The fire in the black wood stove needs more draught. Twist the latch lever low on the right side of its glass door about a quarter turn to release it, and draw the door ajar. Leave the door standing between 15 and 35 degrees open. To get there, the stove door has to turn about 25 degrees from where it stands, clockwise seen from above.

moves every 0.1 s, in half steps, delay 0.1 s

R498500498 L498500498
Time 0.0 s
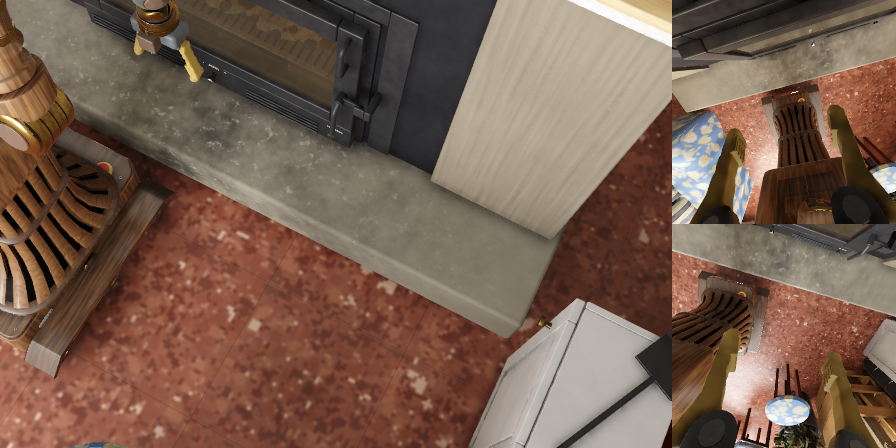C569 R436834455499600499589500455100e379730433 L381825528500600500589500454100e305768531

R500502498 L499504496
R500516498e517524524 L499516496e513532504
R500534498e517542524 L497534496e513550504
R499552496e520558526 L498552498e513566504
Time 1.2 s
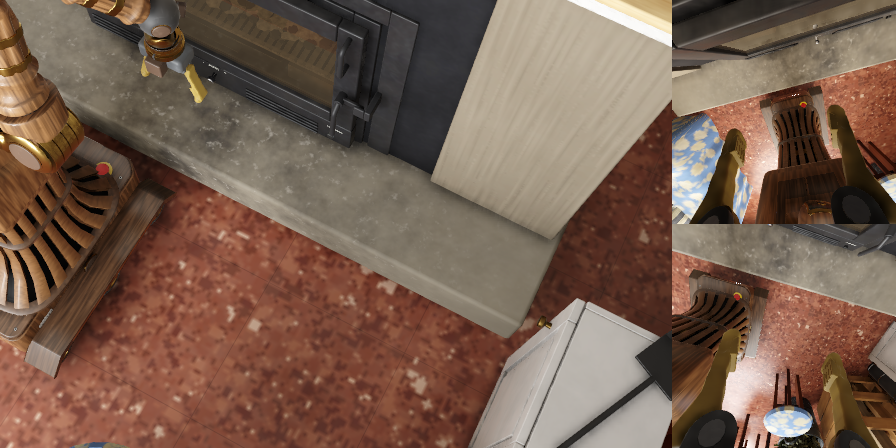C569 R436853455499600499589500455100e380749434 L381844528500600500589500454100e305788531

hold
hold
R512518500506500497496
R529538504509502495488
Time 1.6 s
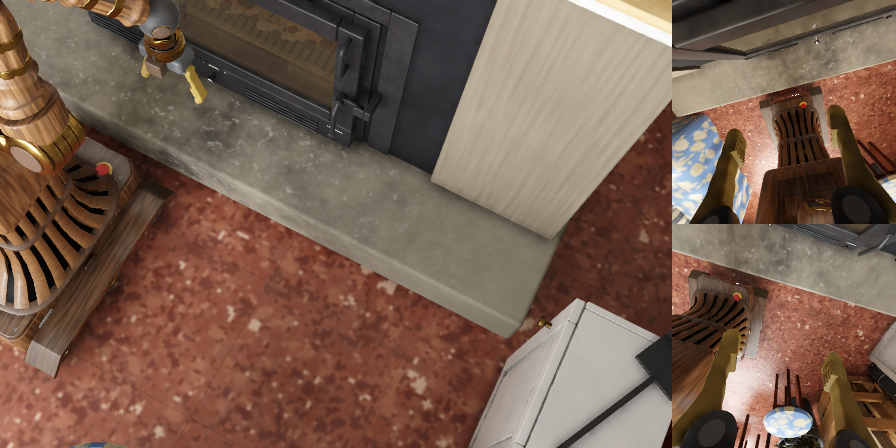C569 R436854455500600500589500455100e380750434 L381844528500600500589500454100e305788531

R553566507517502490500
R572586509522502487491
R582600509524502485500
R588606509526504484493
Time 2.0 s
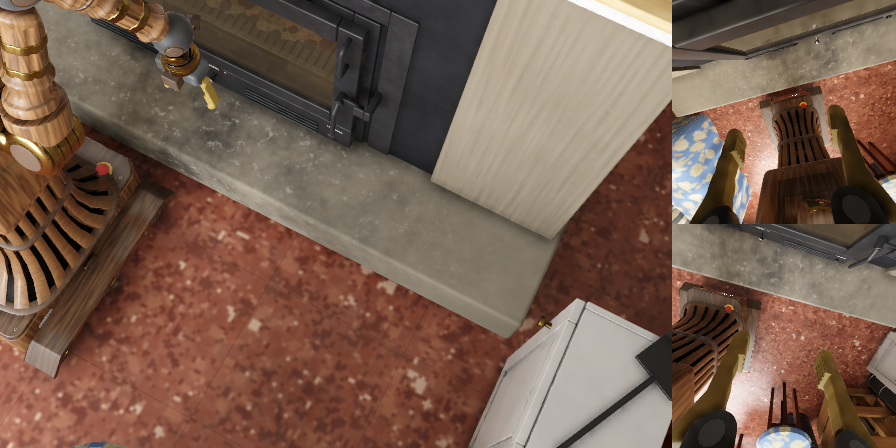C569 R447867457505599511589500454081e401750432 L381844528500600500589500454100e305788531

R590606506526504484500
R589606504526504482493
R589608502526504482500
R589608504526504482493
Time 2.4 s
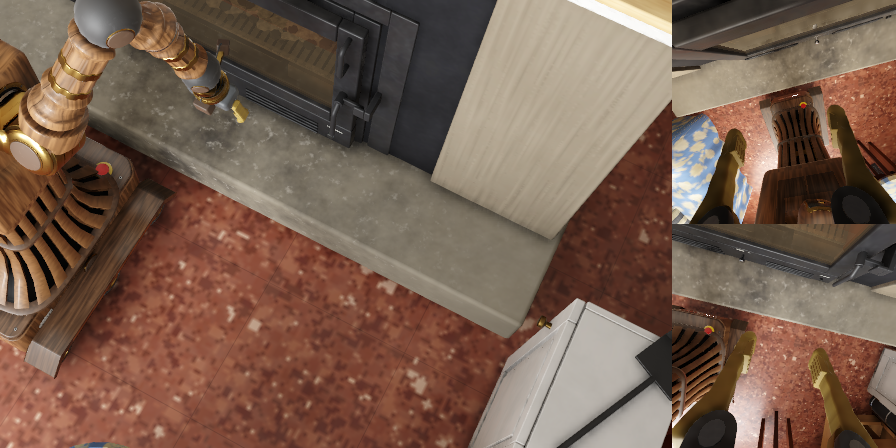C569 R461884459513596525588500453067e433761420 L381844528500600500589500454100e305788531

R591608504526504482500
R591606504526504482492
R591606504526504482500
R591604504526504482500
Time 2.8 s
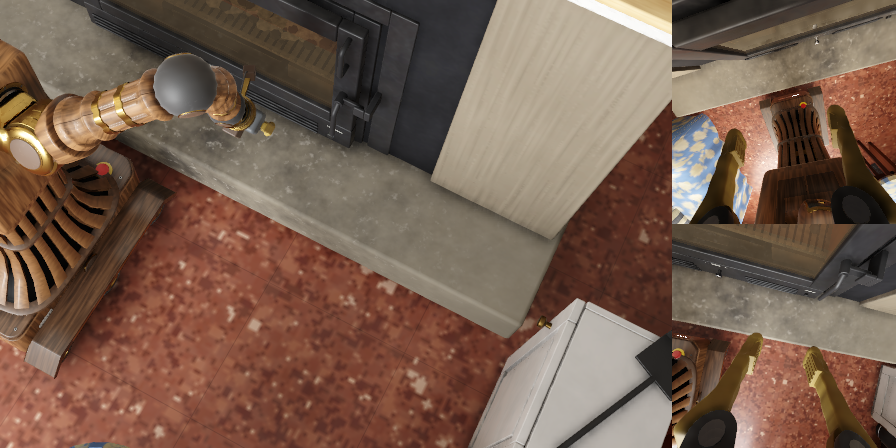C569 R476902461521590538587500451052e455784405 L381844528500600500589500454100e305788531

R592604506528504482500
R587598505526504482500
R575580502522504485500
R559558500519504487497
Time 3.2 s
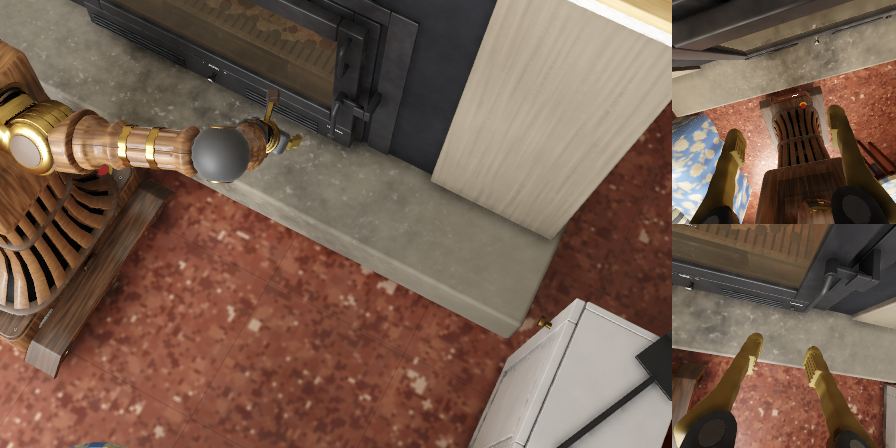C569 R489919463529582549586500450052e464811392 L382844528500600500589500454100e305788531

R547542502517502488500
R543536504517502490500
R541536505515502490500
R541538507515502490500
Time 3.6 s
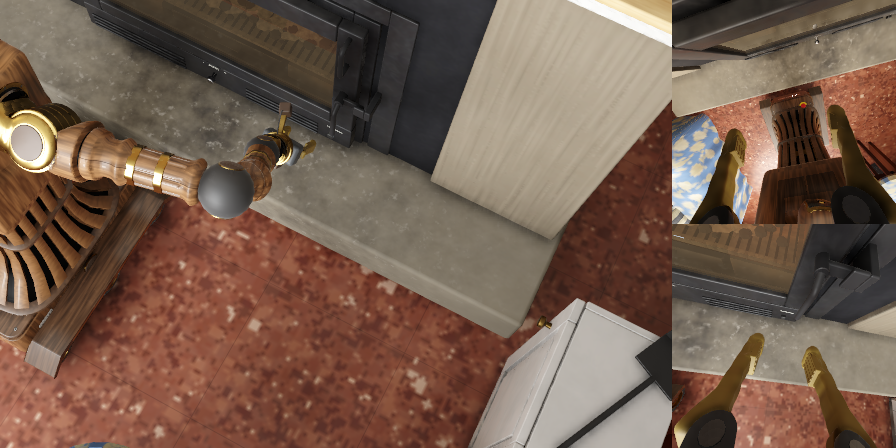C569 R497928465534575556586499449049e464827386 L382844528500600500589500454100e305788531

R540538511515502490500
R537540517515502492500
R535542524517502492500e514552573
R536548526519502489500e510556579
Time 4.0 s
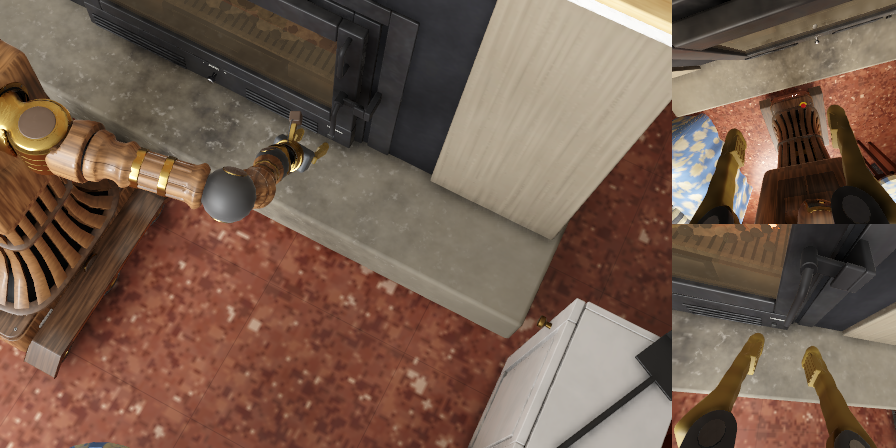C569 R504934468539569562585499448049e465835391 L381844528500600500589500454100e305788531

R532546530521502489500
R526538529519500491500
R517528524515500494500
R513518519509500495500
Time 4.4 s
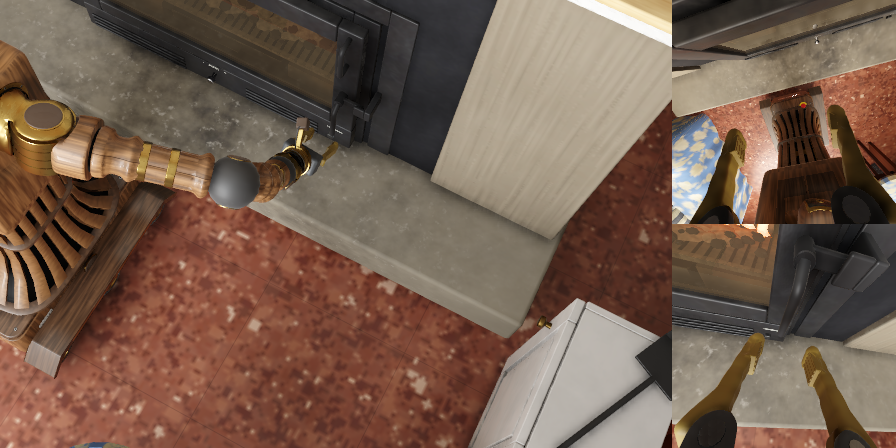C569 R509941473542560568585500447049e465842400 L382844528500600500589500454100e305788531

R508510511
R503502506504502497500
hold
hold
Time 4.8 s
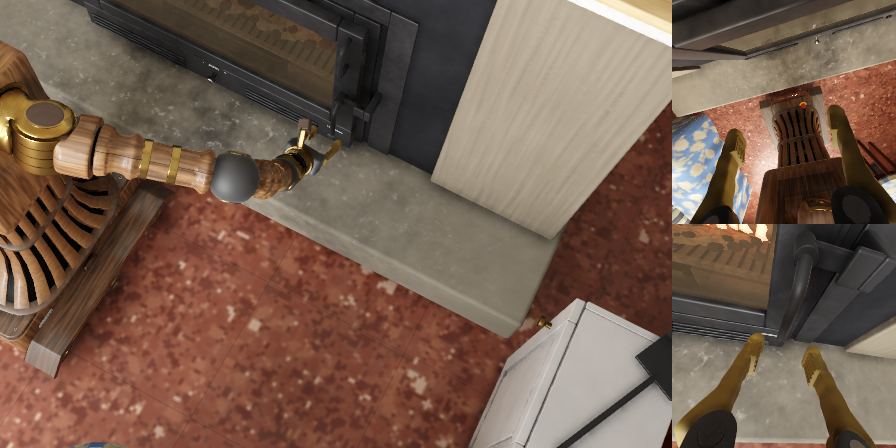C569 R510942475544557570585500447049e465845402 L382844528500600500589500454100e305788531

R498498498500500500500
hold
R500500500500500500493
R510510515
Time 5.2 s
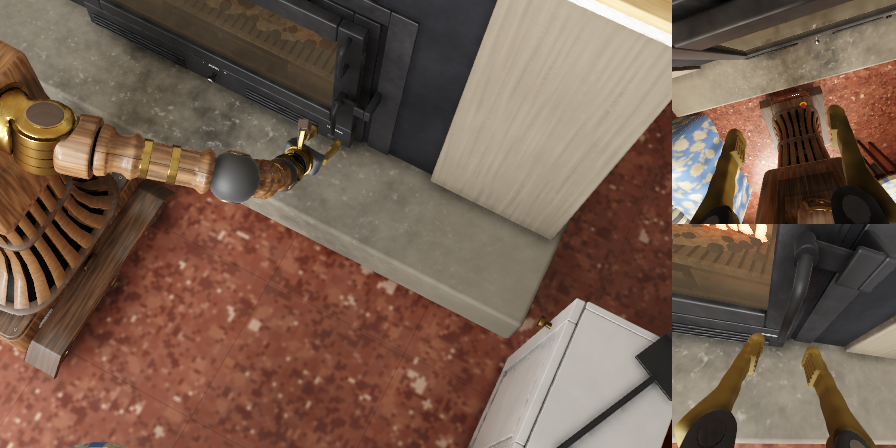C569 R510943475544557570585500447049e465845402 L382844528500600500589500454100e305788531

R518522532500500500484
R527532549
R529534555498500500497
R524532547
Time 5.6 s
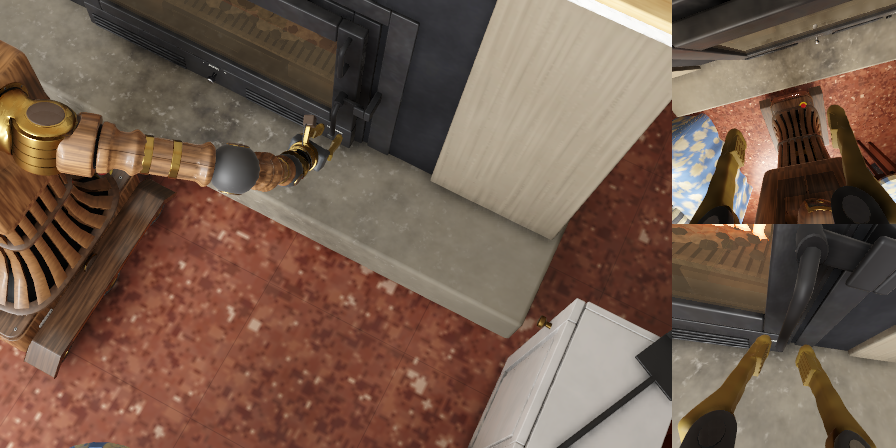C569 R514947481543557570585500447030e464850411 L382845528500600500589500454100e305788531

R517524536
R509514521500500500500
hold
hold
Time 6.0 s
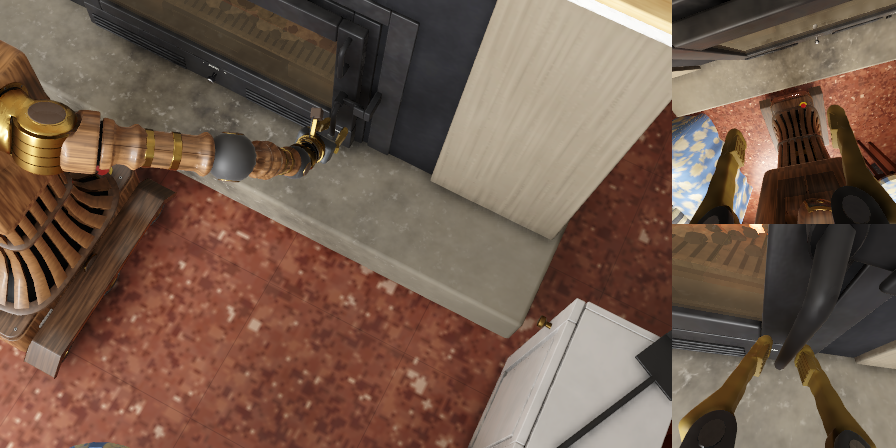C569 R516951486543558570585500447030e462855417 L381845528500600500589500454100e305788531

R498496498500500500470
hold
hold
hold
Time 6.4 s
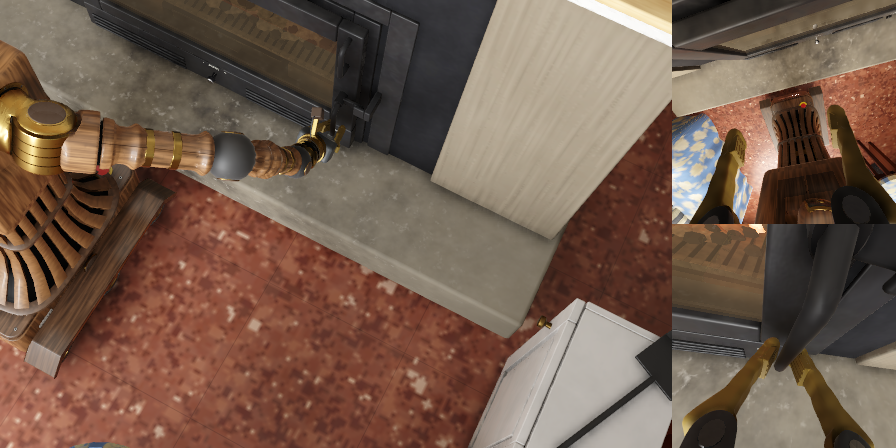C569 R516951486543558570585501447007e462855418 L382845528500600500589500454100e305788531

hold
R495496495
hold
hold
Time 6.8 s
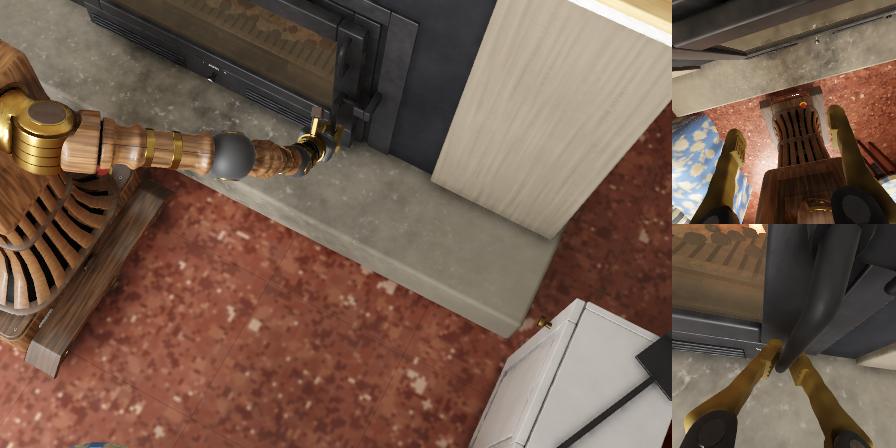C569 R516951487543557570585501447006e462855418 L382845528500600500589500454100e305788531

R503496492495500493500
R511496489492500485500
R522494483486500474500
R533492475481500466500
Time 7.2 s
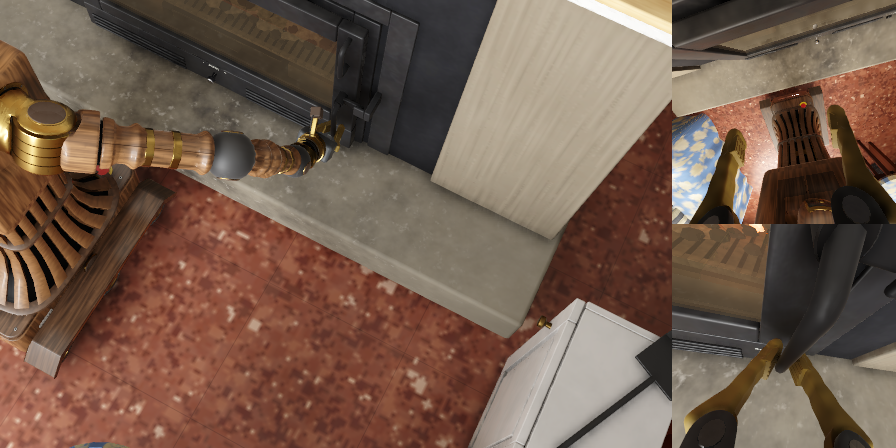C569 R518951486546557568585493447006e462855418 L381845528500600500589500454100e305788531

R539488473479500460500
R541484472476500457500e492518519
R541482472476502457500
R541478472478502456500
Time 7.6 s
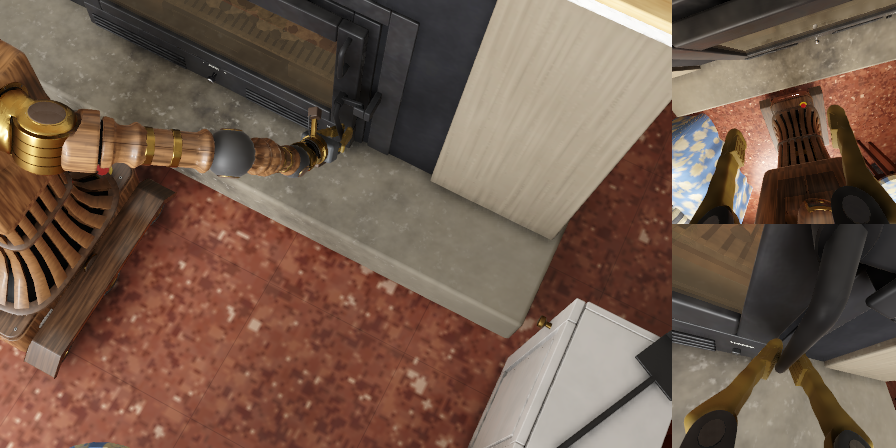C569 R524950483558553562581469450006e462856419 L382845528500600500589500454100e305788531

R539474473478502455500
R539472473478502455500
R537468475476502455500
R535466475476502457500
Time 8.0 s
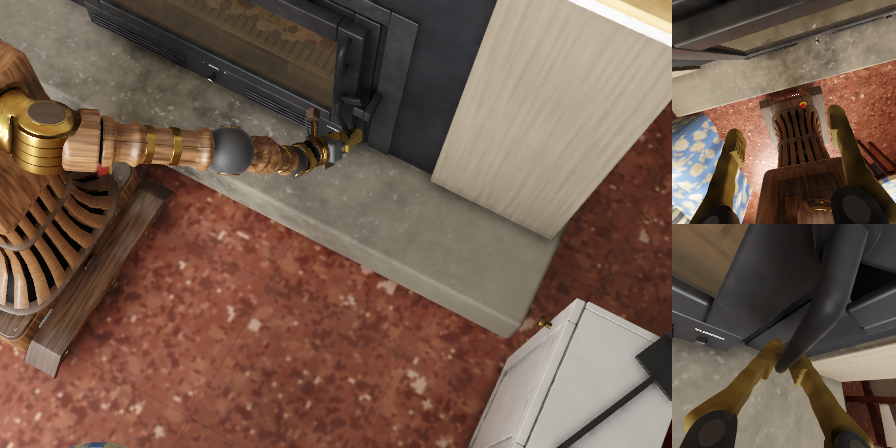C569 R529946480570544556570445455006e461856421 L382845528500600500589500454100e305788531

R533462477476500457500
R531460478478500455500
R529458478478500455500
R528454480478502455500
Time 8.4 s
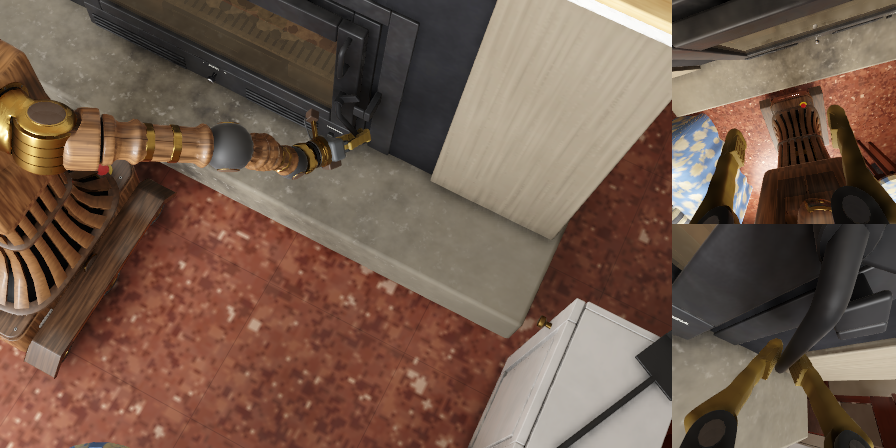C569 R534942477579533551555425464006e461857424 L382845528500600500589500454100e305788531

R526452480478502455500
R522450483478502455500
R520450483478502456500
R516448486480502456500
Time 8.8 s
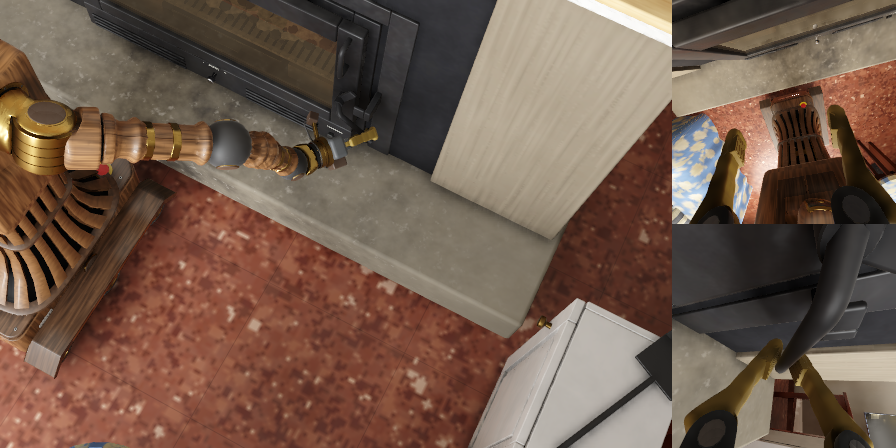C569 R538935476586519548535410474006e460858425 L382845528500600500589500454100e305788531

R512452486483500462500
R509460489486500470500e487522508
R502470488491502479500
R498480484
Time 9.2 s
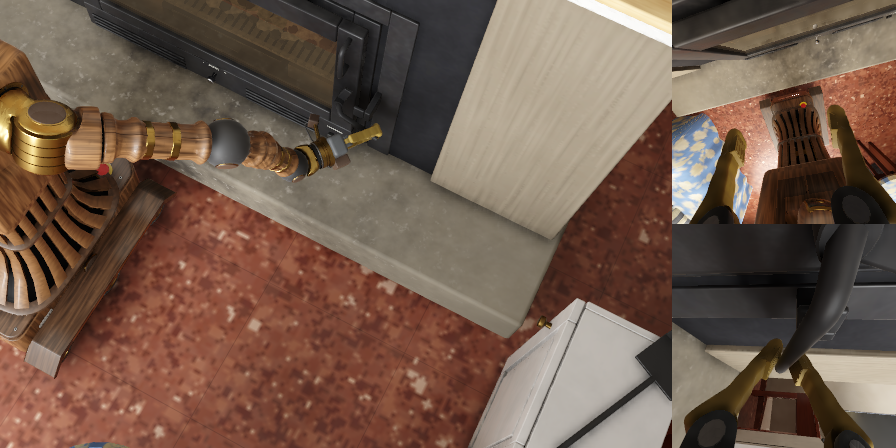C569 R540930475588508547519404482006e459860426 L382844528500600500589500454100e305788531

R493486479497504494500
R488490469
R478490455500508498500
R468492440498510498500
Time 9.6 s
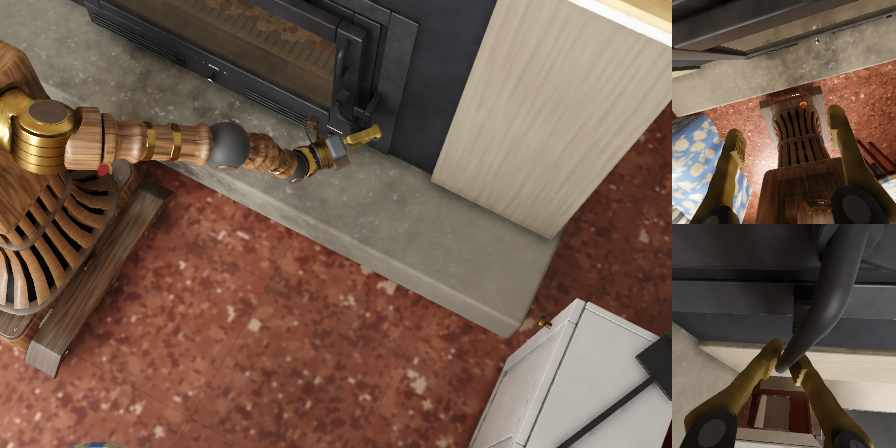C569 R538930472589507546517403482006e460858424 L382845528500600500589500454100e305788531

R458492425494510501500
R451494416489510506500
R439496403485512508500e518458441
R429496392481512511500
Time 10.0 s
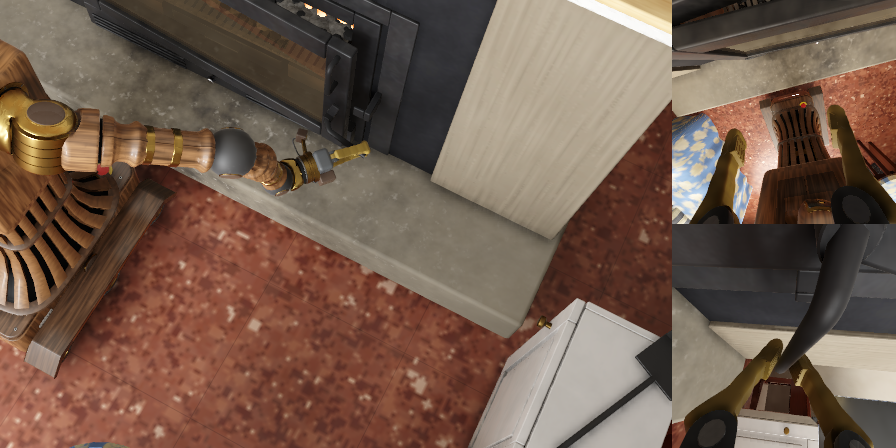C569 R530930459591511540518403486005e464852416 L382845528500600500589500454100e305788531

R423496387479514513500
R419496388479514513500
R415498388479514513500
R411498391479514513500e497476434
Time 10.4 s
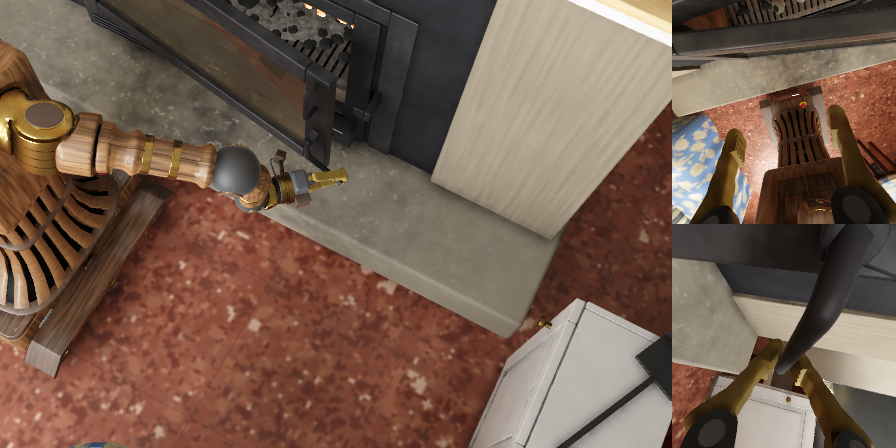C569 R517930441592523531525403495005e465844403 L382845528500600500589500454100e305788531

R409498391482512515500e496476436
R405500393482512516500e492482439
R404500398482512516500
R402500400482514516500
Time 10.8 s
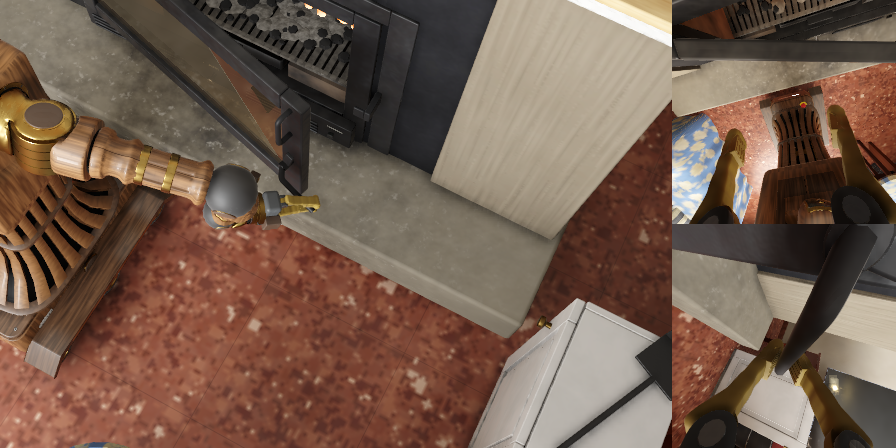C569 R501931425592534522534406503004e464840391 L382845528500600500589500454100e305788531

R405500408482512516500
R412500417484512514500
R426500431487510512500
R440500445489508510500
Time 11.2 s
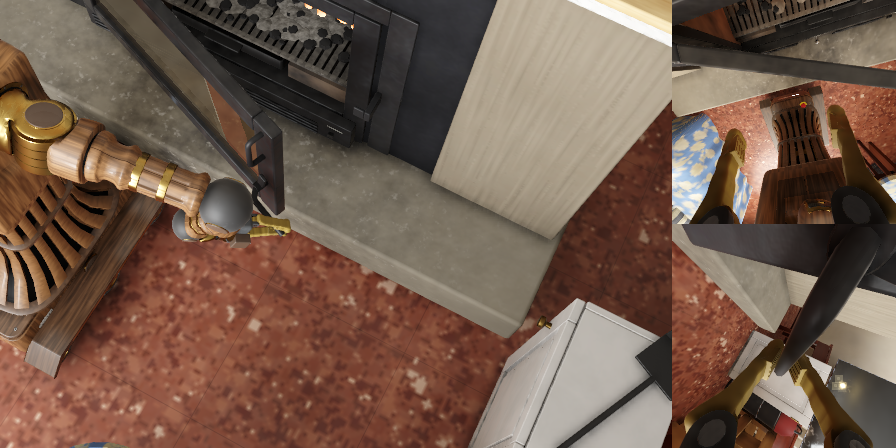C569 R487931412589543513542410508004e463839386 L382845528500600500589500454100e305788531

R458500459493506507500
R472500469495504505500
hold
hold
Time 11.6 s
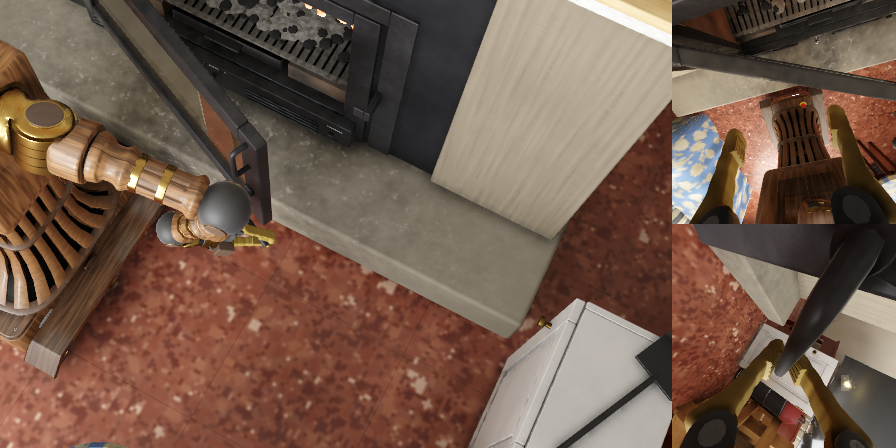C569 R481931407588547509546412510003e463839385 L382845528500600500589500454100e305788531

hold
hold
R500498498500500500500
hold
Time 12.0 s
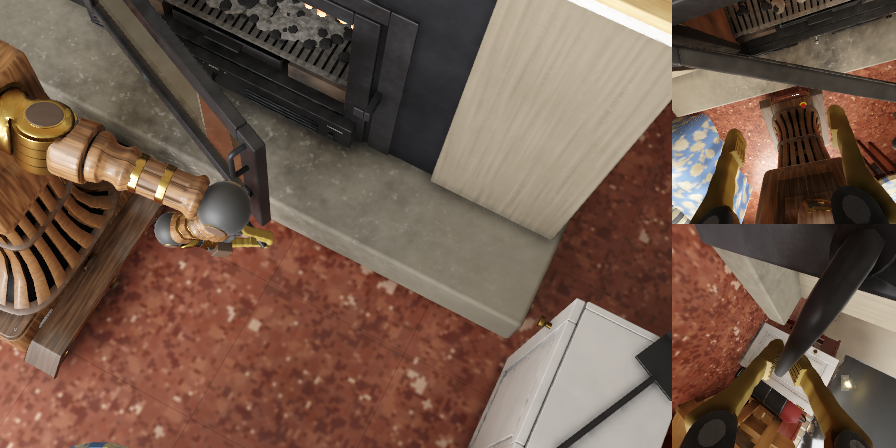C569 R480931407588547509546412510003e463839385 L381845528500600500589500454100e305788531

hold
hold
hold
hold
